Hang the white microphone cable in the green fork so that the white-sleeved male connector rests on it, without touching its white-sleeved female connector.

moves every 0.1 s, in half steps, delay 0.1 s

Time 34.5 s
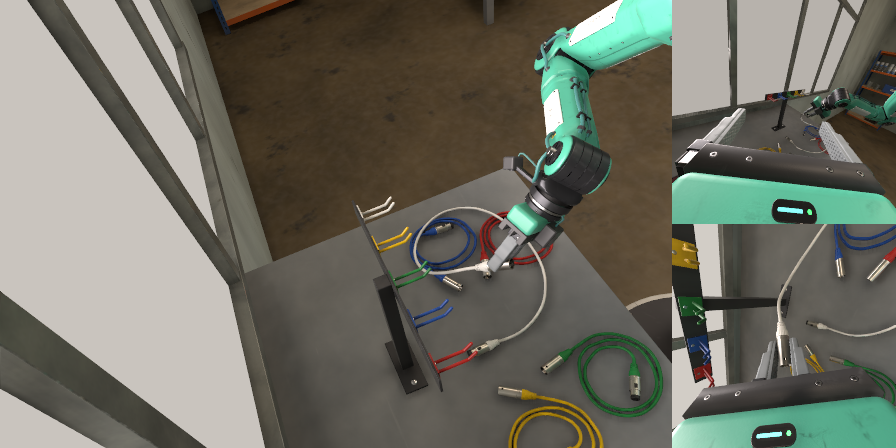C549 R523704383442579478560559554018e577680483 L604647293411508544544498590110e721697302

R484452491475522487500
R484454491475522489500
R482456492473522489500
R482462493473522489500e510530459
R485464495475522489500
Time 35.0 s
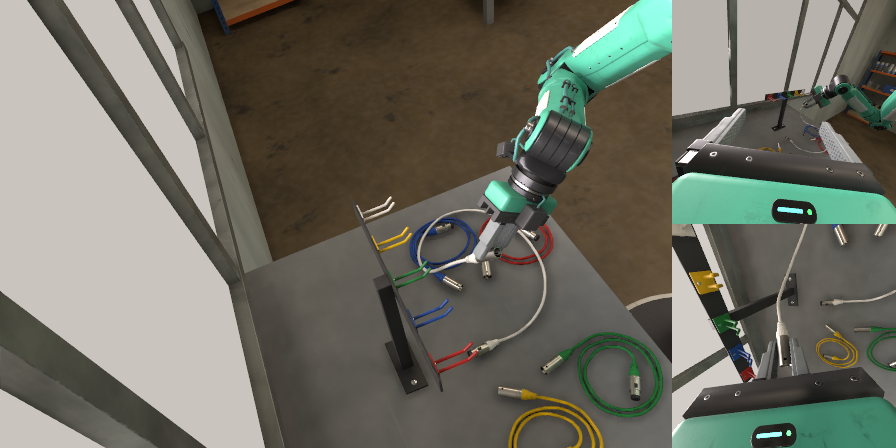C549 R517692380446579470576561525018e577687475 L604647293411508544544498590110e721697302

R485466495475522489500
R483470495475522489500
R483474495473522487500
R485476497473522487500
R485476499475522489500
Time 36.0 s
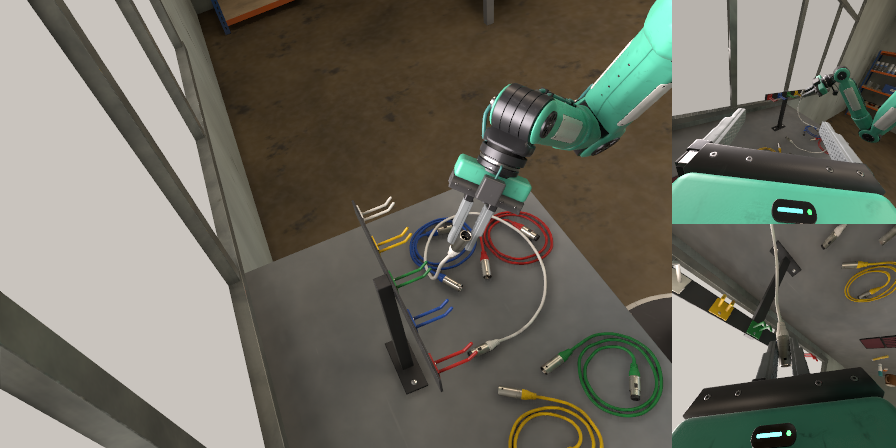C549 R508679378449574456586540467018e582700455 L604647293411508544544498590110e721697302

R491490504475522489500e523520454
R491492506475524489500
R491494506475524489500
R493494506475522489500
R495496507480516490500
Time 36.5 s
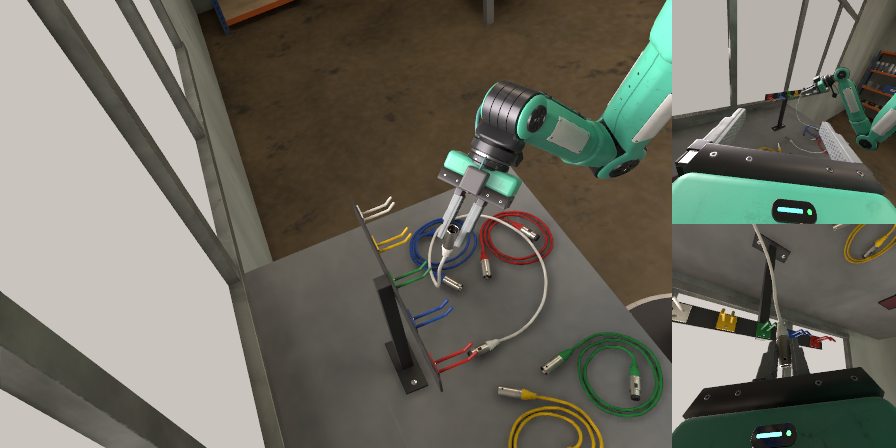C549 R504677379446568449578516439018e588705443 L604648293411508544544498590110e721697302

R497498505484512493500
hold
hold
hold
R489498496
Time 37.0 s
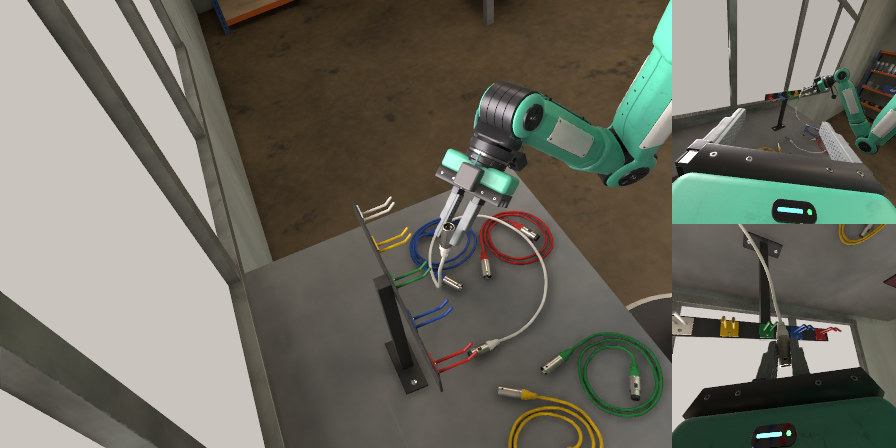C549 R503677379445565447574507433018e592707439 L604647293411508544544498590110e721697302

R474496491
R460496486
R454498485498500500500
R458502486
R465506491
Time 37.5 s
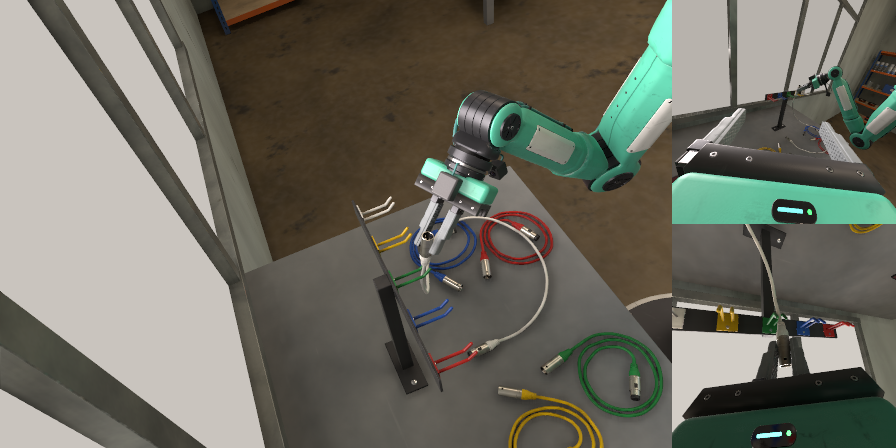C549 R494677376446565447574507433018e584706436 L604648293411508544544498590110e721697302

R474510493
R480514494
R489514496
R496510499
hold
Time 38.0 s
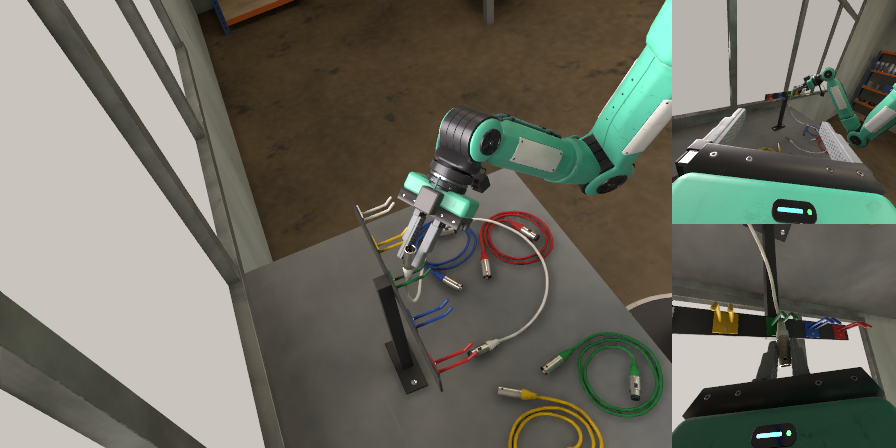C549 R487681374446565447574507433018e580706435 L604647293411508544544498590110e721697302

hold
hold
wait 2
R501498504
hold
hold
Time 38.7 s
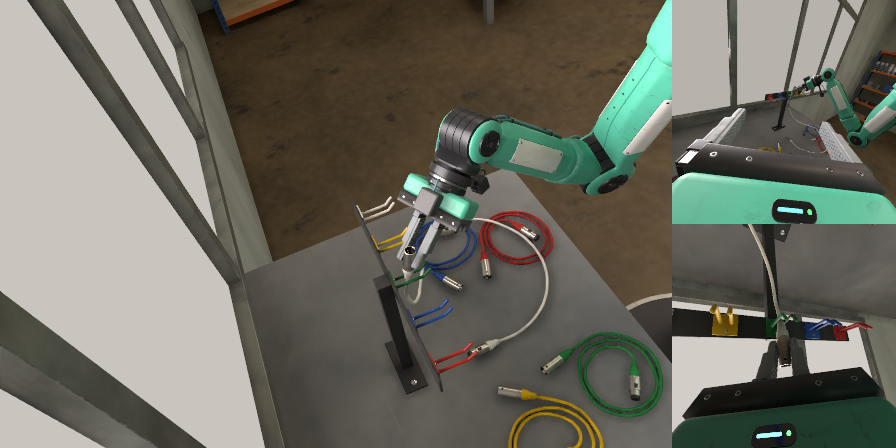C549 R487681374446565446574507433018e581706435 L604648293411508544544498590110e721697302

R503498504500502500532
hold
hold
hold
R502496502
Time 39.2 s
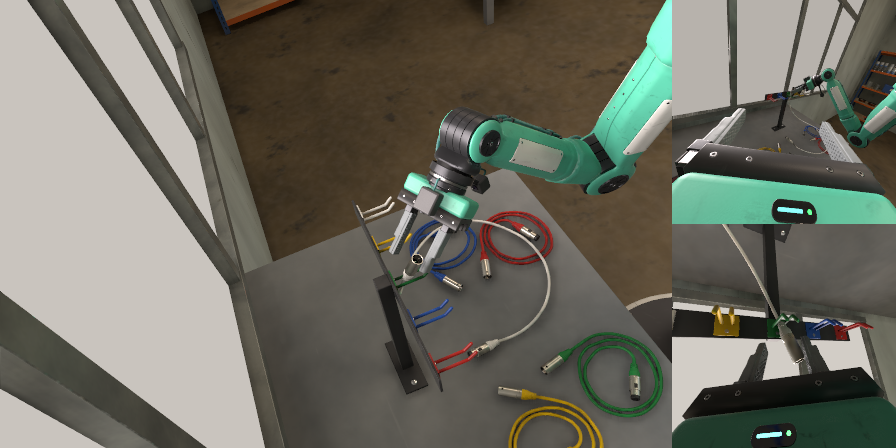C549 R487681374445565447573506432050e581706435 L604647293411508544544498590110e721697302

R512486510e498500498
R525474521e503500505
R542468536e512500516
R556464545500500500538e519500525
R565468548e530500528
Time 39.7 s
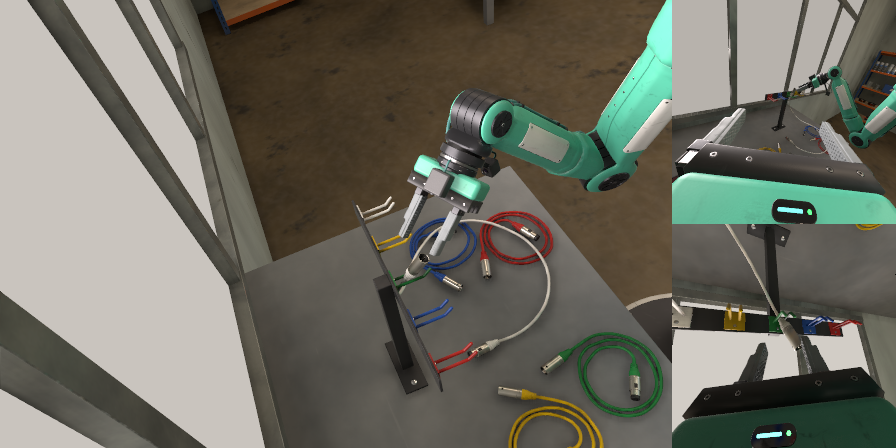C549 R494676380445565447573506432052e583706437 L604648293411508544544498590110e721697302

R567474545e540498526
R557486537e541498522
R545496527502498500500e536500517
R524498516
R507498505500500500500
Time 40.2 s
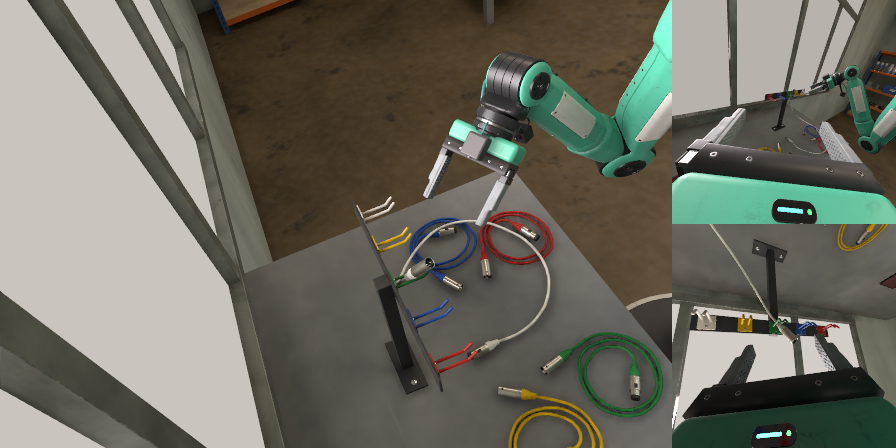C549 R508672390446565447574507433088e593706443 L604647293411508544544498590110e721697302

hold
hold
hold
hold
hold
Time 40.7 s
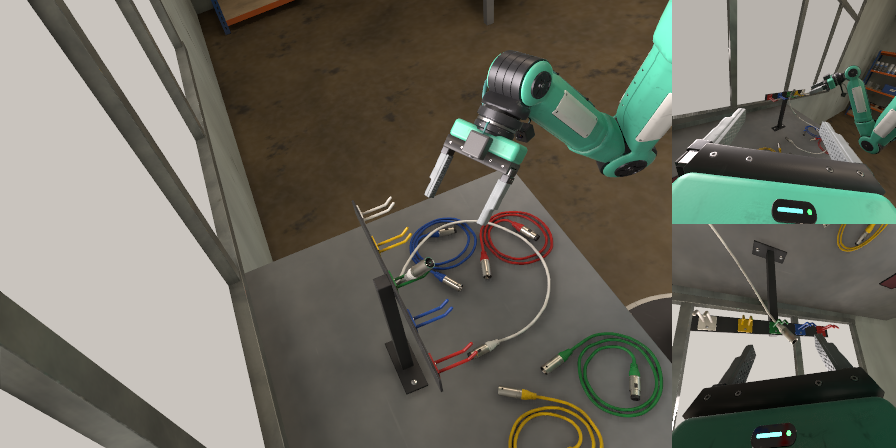C549 R508672390445565447573507432088e594706444 L604647293411508544544498590110e721697302

hold
hold
hold
hold
hold
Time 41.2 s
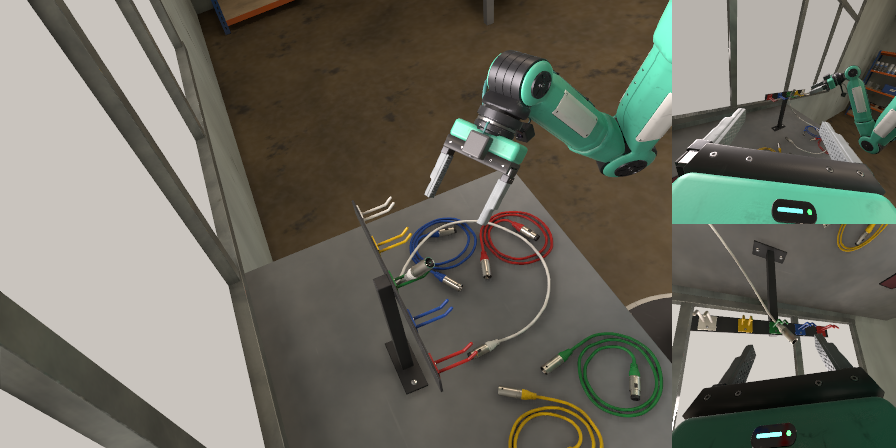C549 R508672390445565447573507433088e594706444 L604647293411508544544498590110e721697302

done
